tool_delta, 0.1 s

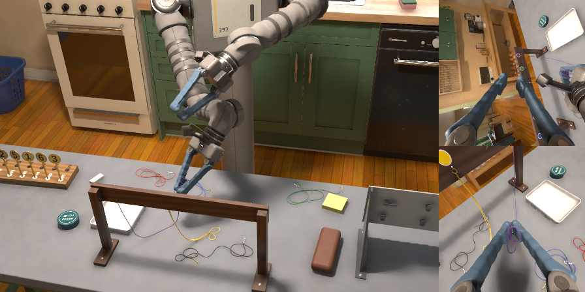R -164 1020 1170, -56 69 -45, -63 0 78, 0. L -145 774 1200, -72 45 -53, 41 89 20, 20. Camera 1965, -3 60 80, 100 5 0

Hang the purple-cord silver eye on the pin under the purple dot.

R504507500501502489499 L489512444481502500500
